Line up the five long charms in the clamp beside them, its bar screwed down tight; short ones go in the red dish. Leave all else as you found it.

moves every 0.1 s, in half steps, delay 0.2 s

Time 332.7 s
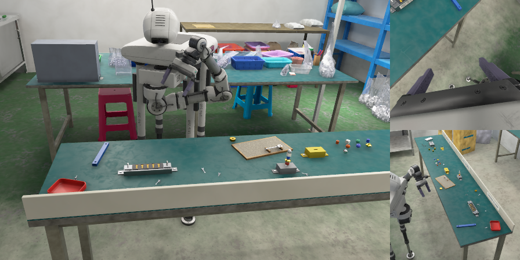C526 R479620592455583466415472546110e542642653

hold
R500498500
R500492500e500492500
R500482500e500482500
R500472500e500470500
R500464500e500462500
R500454500e500456500
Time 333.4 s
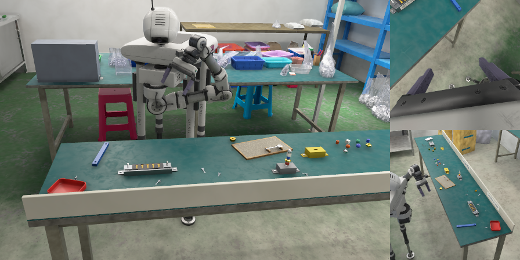C526 R479618592455583466415472546110e542640653

R500448500e499450499
R500446500e499448499
R500448500e499450499
R500458500e500458500
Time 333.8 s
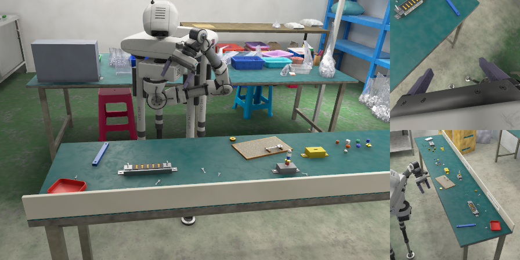C526 R479609592455583466415472546110e542631653

R500462500e500460500
R500460500e500458500
R500458500e500458500
R500456500e500456500
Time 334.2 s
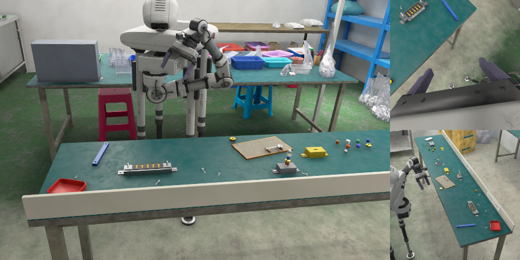C526 R479600592455583466415472546110e542622653

R500454500e500454500
R500454500e500454500
R500458500e500458500
R500460500e500460500
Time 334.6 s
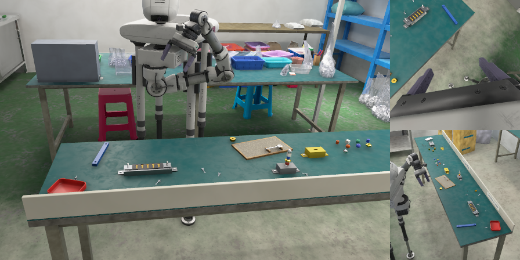C526 R479591592455583466415472546110e542613653

R500460500e500460500
R500458500e500458500
R500456500e500456500
R500458500e500456500
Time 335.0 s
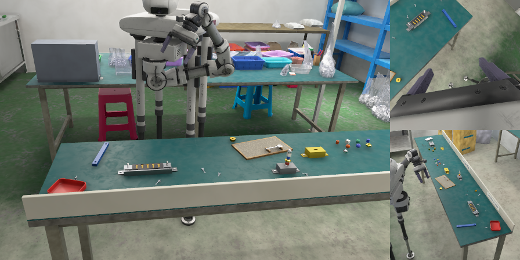C526 R479583592455583466415472546110e542605653

R500456500e500456500
R500456500e500456500
R500456500e500456500
R500456500e500454500
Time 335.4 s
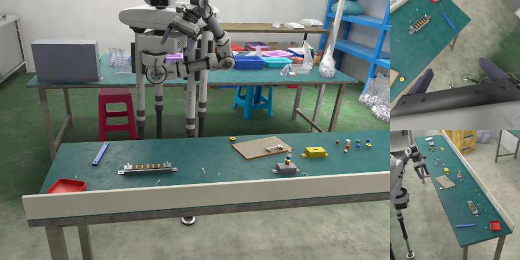C526 R479574592455583466415472546110e542596653

R500454500e500454500
R500456500e500456500
R500456500e500458500
R500460500e500460500
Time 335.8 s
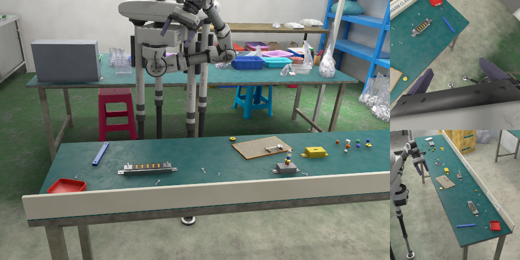C526 R479565592455583466415472546110e542587653

R500460500e500460500
R500464500e501462501
R500470500e503468503
R500480500
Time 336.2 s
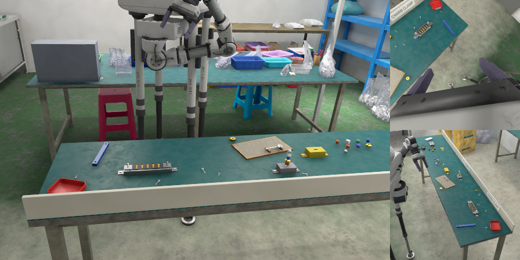C526 R479556592455583466415472546110e542579653

hold
hold
hold
hold
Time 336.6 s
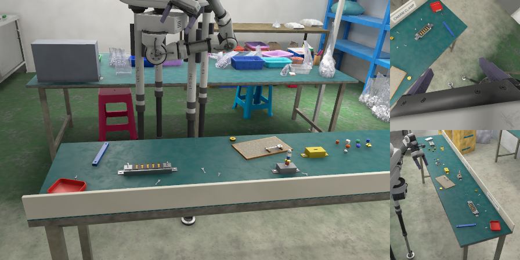C526 R479552592455583466415472546110e542574653

hold
Re504510478
Re506516468
hold
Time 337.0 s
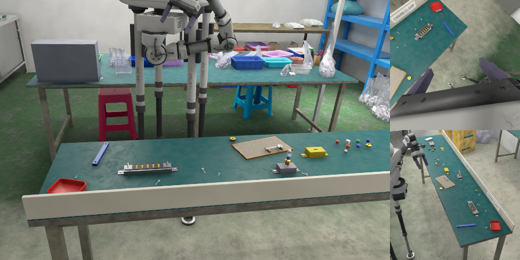C526 R479552592455583466415472546110e542574653

hold
hold
B501501501
B507504508
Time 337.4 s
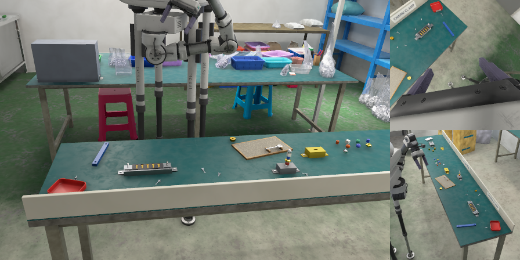C526 R479552592455582466415472546110e543576649

B517510520
B529518535
B539525548
B548531558
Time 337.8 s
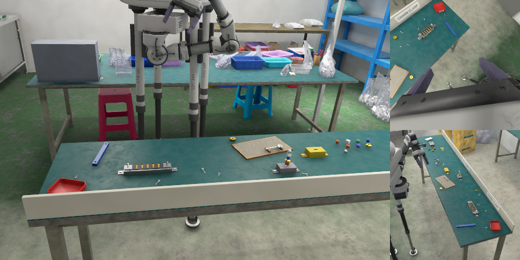C526 R483552588456582464414473543110e544576648

B553535565
B556537568
R501500499 B556538569
B554536566
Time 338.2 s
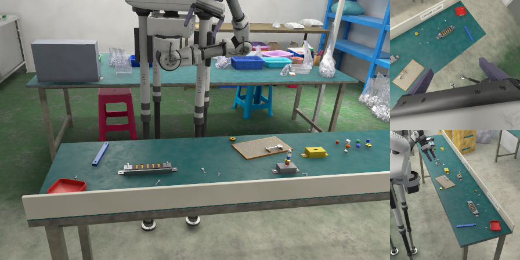C526 R509552569462583458408472528110e558576639

B550533561
B542527552
B533521540
B522514527
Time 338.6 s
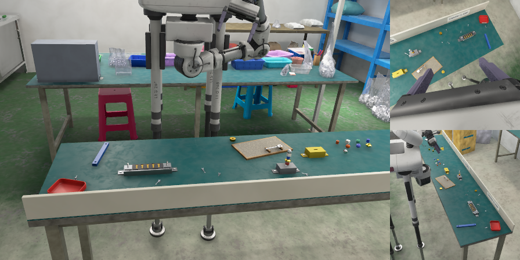C526 R541552554470583452405472511110e577576632

hold
hold
hold
hold
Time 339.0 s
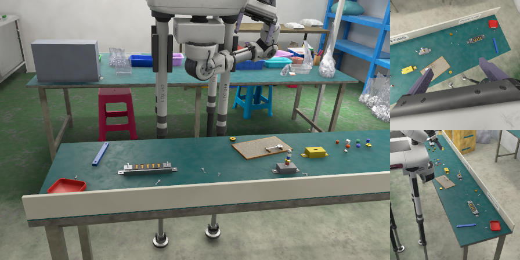C526 R553552550473583450404472505110e586576629

hold
hold
hold
hold
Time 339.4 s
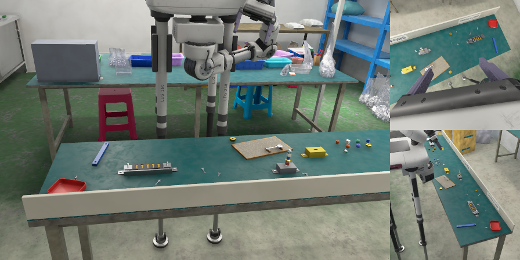C526 R552552550474583450404472505110e585576630

R501500499
R505502493499504499500
R508502488497508497500e503500495
R514504482498512494500e505498490
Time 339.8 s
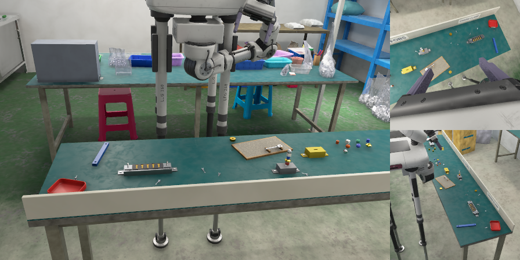C526 R552552550474583450404472505110e585576630

R519506476496516493500e505498490
R523510469495520491500e508502485
R528514459494524490500e510502481
R531518454492528485500e511502477
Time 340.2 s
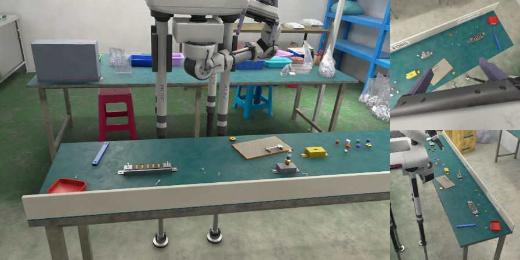C526 R555553546472582451404476515110e586576628

R537522448491532484500e512500474
R540526443490534482500e513502470
R542534439491538481500e515502466
R547542435491540478500e513502467
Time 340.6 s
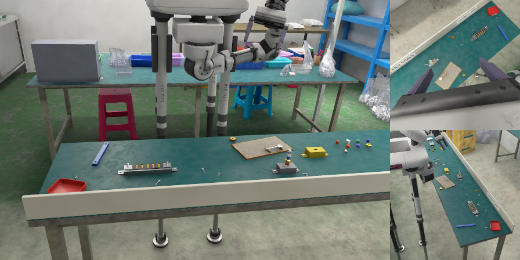C526 R562557537470583452407487536110e588576623

R547548432490544477500e514502464
R548556431490546474500e512500463
R550564429490548471500e512500460
R550572429490550471500e512506460
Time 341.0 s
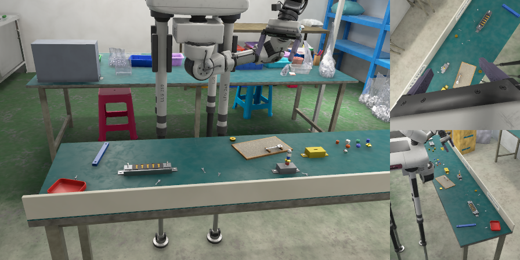C526 R571565524468584456421502561110e591577616

R551576431492552470500e511502458
R549584435495554470500e511506455
R549590438496556469500e510506457
R547594445496556469500e508506458
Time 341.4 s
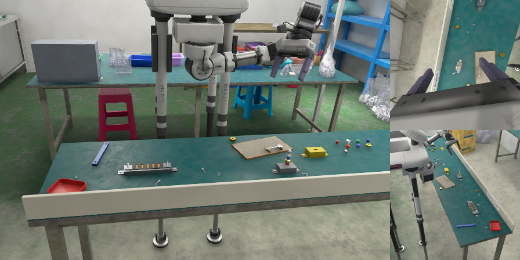C526 R581580510471588462450519584110e594577608

R547596450498556467500e507506459
R544596456499558469500e505502461
R543596462502560472500e504500459
R543594470505558472500e504504462
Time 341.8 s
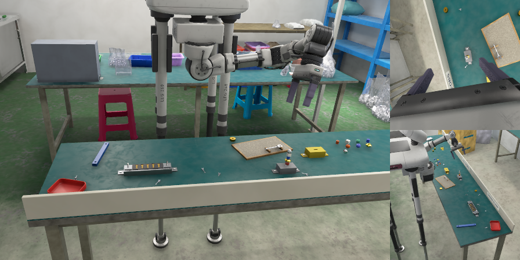C526 R590599499476593472491527596110e596579599

R540592476506556473500e504508462
R538586480506554476500e502504466
R536582487507554478500e500502470
R535574491508550479500e500504470
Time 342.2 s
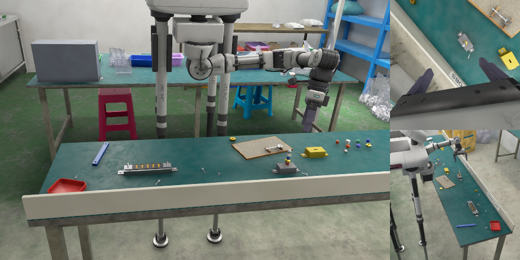C526 R598618493484597483534522591110e596580591

R532566493508546482500e500504473
R529558496510542484500e499500477
R524550500509538486500e498500480
R521542500508532488500e500504484
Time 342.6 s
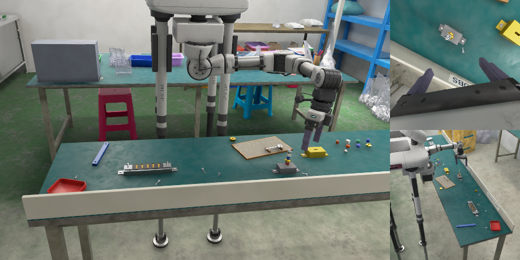C526 R605633491492599492565511575110e596581584

R520532501506526492500e499500487
R514526501505520493500e499500490
R510518502504514496500
R506510500
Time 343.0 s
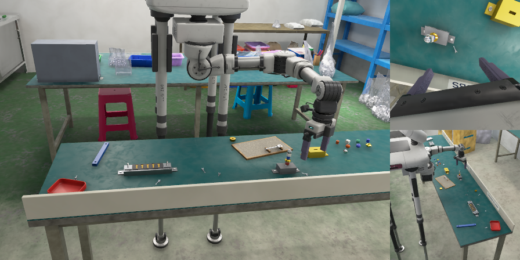C526 R609641491498600499580502559110e596581581

R501502501501502499500
hold
R500500500
hold
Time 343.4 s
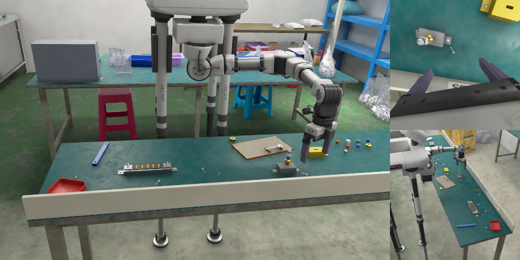C526 R610643491500600500583500555110e596581580

R500500500500500500460
R500500500500500500460
R500500500500500500460
R500500500
hold
R500500500500500500460
R500500500500500500460
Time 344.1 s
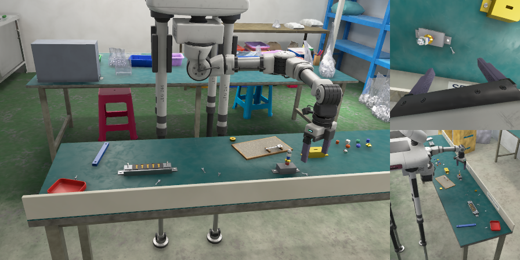C526 R610643491500600500583500555095e596581580

R500500500500500500460
R500500500500500500467
hold
hold
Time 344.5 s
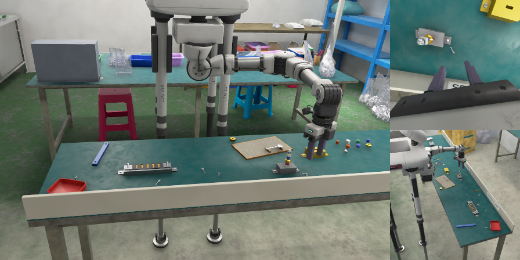C526 R610643491500600500583500555038e596581580

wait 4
R499504501
R497512503
R497528505
R495546507
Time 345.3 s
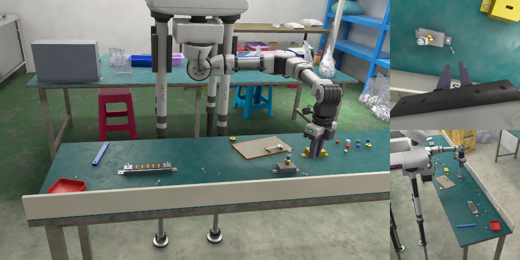C526 R610643491500600500583500555019e596581580

R495556507497500500500
R498560504
R500550503
R499534499
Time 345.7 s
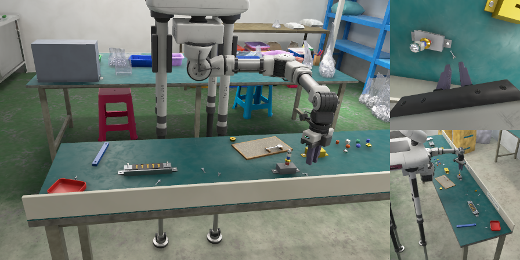C526 R609651493500600500583500555019e597585581

R499518499
hold
hold
hold
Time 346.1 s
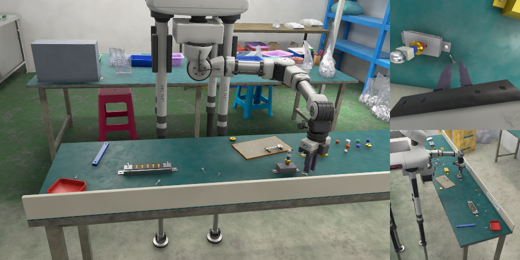C526 R609659493500600499583500555019e597589581

R500502500
R501508499
R501516499500502500500
R500520497
R499518499
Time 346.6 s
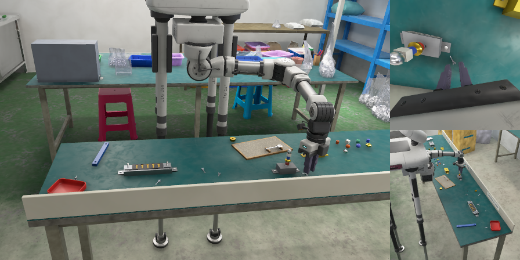C526 R609660493500600499583500556019e597589581

R500512500
hold
hold
R500500500503500500488
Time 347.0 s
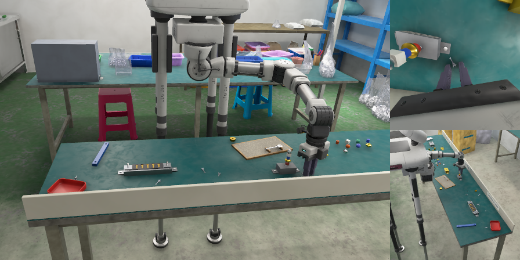C526 R609663492500600499584500555019e597591581

hold
R500500500500500500500
hold
hold
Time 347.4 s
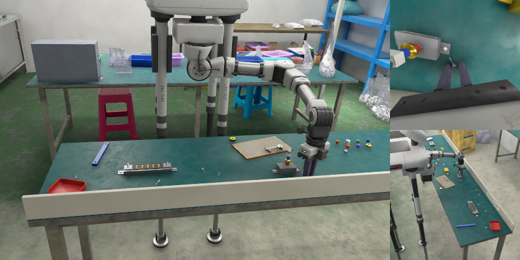C526 R609663492500600500584500555019e597591580

hold
hold
R500500500500500500497
hold
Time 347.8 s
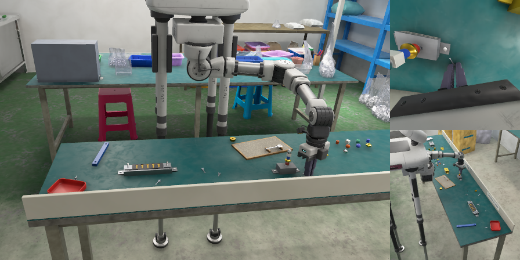C526 R609663493500600500584500555007e597591580

hold
R500486500
R497468500
R492436499500496500500
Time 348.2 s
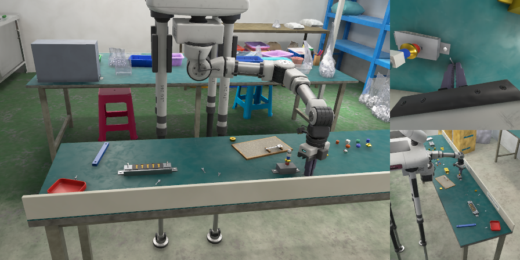C526 R609663493500600500584500555006e597591580

R479410500500490500500
R456396502497478497500
R430398503493466495500
R406414503485454492500
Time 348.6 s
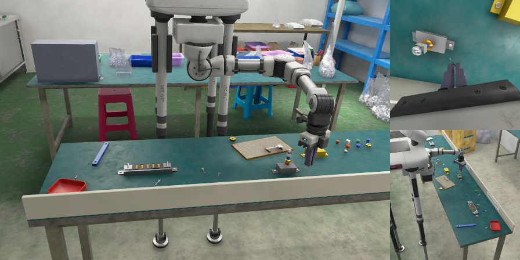C526 R606649493500600499581500559006e597585581

R394432503477446489500e495460539
R386460504465444488500
R384480504458442489500
R381494504454442496500
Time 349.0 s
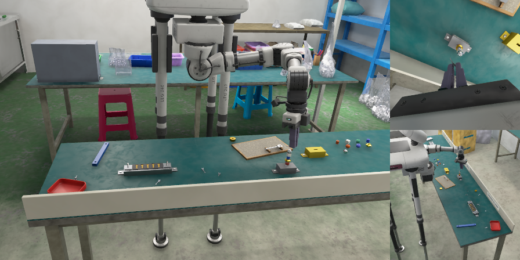C526 R588633493510599489558504581006e595574587

R375498504453442504500
R372500503459442517500e507522486
R369502503468442531500
R369502503482442540500
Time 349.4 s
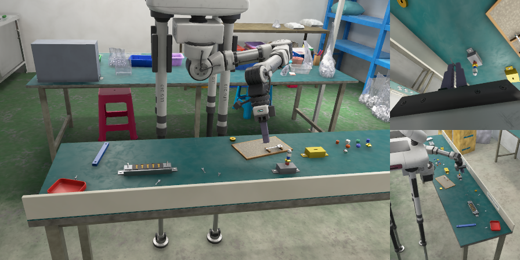C526 R564631494522591465523530593006e595572593

R368502505494442545500
R368502505506440546500
R368500505513438545500
R368500505522438540500
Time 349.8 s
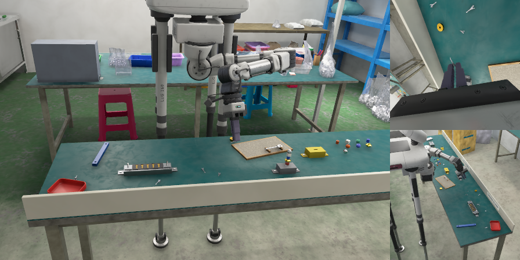C526 R538631495513592463476540589006e596577581

R368500505525436534500
R367500503527434527500
R367502503529434520500
R368504505526434514500
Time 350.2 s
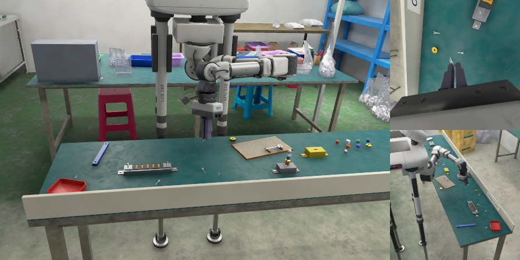C526 R511631496502598479433517572006e590577555

R371508505522434507500
R379514505515438502500e405492395
R395522502510446502500
R428526503504462502500
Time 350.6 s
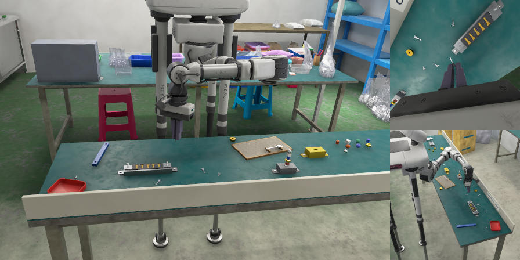C526 R485632497500600497407501536006e573573529

R460522500501478501500
R484514500
hold
R500502500500500500500
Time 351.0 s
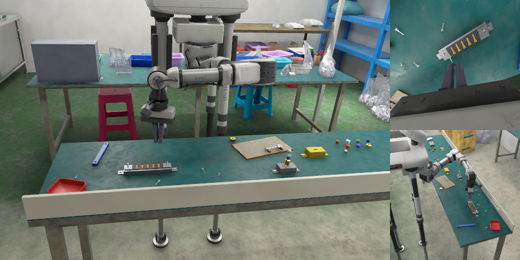C526 R472637497500600500401500513006e560574516

hold
hold
R501506499
R503518497
R504536496
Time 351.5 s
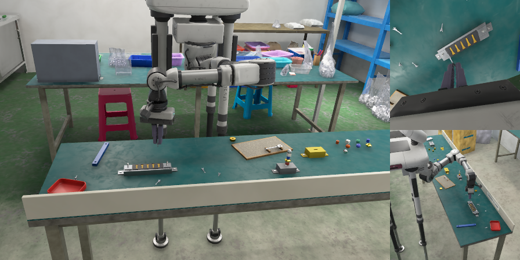C526 R472637497500600500401500513006e559574516

R506552495
R504560496
R501558499
R500544500
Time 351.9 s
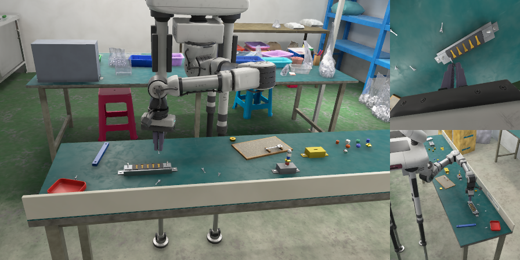C526 R473645496500600500401500513006e560577515

R500530500
hold
hold
hold
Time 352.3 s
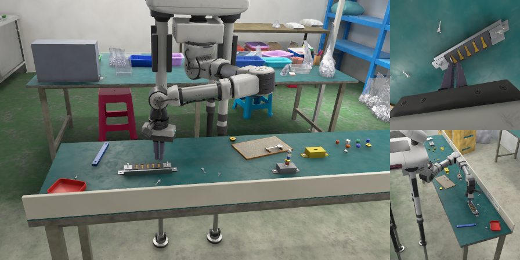C526 R473653496500600500401500513006e559582515

R500500500
hold
R500502500
R497506500
R497512500500498500500
R497516500
R500516500
